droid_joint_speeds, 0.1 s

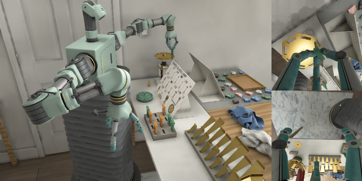R joints 112 85 -94 118 -128 133 76, 336 -451 373, 0 0 -100, 0 100 0, 142, tips 0 -82 147, 71 41 147, -71 41 147. L joints 110 84 -103 54 -128 111 -39, 352 752 323, 10 3 -99, 88 47 10, 9, tips 0 20 147, 6 -6 144, -8 -6 144. Torso joints 431. Base. Camera 612 -1128 969, -26 83 -49, 96 28 -3

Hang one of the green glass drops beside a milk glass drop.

[0.00, 0.00, 0.00, 0.00, 0.00, 0.00, 0.00, 0.00, 0.000, 0.000, 0.000, 0.000, 0.000, 0.000, 0.000, 0.000, 0.000, -0.36, 0.03, -0.04, 0.05, 0.42, -0.48, 0.24, 1.00, 0.000, 0.009, 0.005, 0.006, -0.014, 0.005, -0.005, -0.014, 0.002, 0.000, 0.000, 0.000, 0.00]
